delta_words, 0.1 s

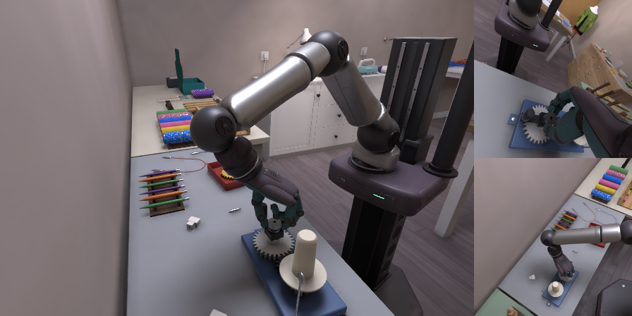R 73 352 430, 0 100 0, 100 0 4, 25, tips 15 27 124, 23 67 125, 6 67 125, -10 40 66, -21 39 59. Camera 435, -1 43 90, 100 1 0

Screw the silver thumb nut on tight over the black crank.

R close 7t500501500i500495500m500495500r500500500l500500500
